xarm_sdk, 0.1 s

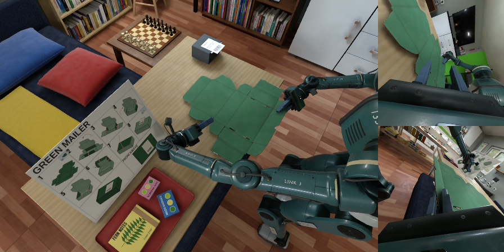R 339 -128 837, 25 95 -19, 67 -3 74, 8. L 558 155 913, -23 -96 -15, -51 -1 86, 46. Base. Camera 322 618 1704, 30 -44 -85, -82 -57 0
right.set_servo_cartesian([339.2, -128.5, 837.2, 104.1, -40.0, 156.4])
right.set_gripper_position(63)
left.set_servo_cartesian([557.9, 155.1, 912.8, 100.0, -29.2, -18.2])
left.set_gripper_position(353)
base.move(0.0, 0.0, 0.0)

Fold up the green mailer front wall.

right.set_servo_cartesian([344.5, -128.9, 827.8, 110.6, -48.5, 151.8])
right.set_gripper_position(0)
left.set_servo_cartesian([558.5, 155.1, 911.3, 100.0, -29.1, -18.2])
base.move(0.1, 0.0, 0.0)
